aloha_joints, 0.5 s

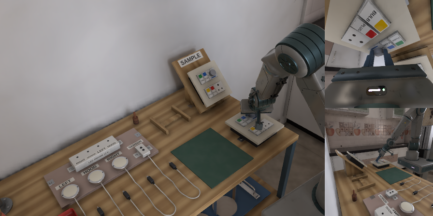R joints -51 26 -53 137 -155 3 -166, 500 -51 66, 49 -33 -81, 55 83 0, 27. Torso joints 462. Base. Camera -208 698 886, 71 -35 -61, -51 -86 -9
[-0.884, 0.453, -0.931, 2.399, -2.708, 0.054, -2.895, 0.24, 0.462, 0.000, 0.000, 0.000]

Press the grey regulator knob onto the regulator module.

[-0.887, 0.453, -0.936, 2.396, -2.707, 0.049, -2.896, 0.36, 0.462, 0.000, 0.000, 0.000]
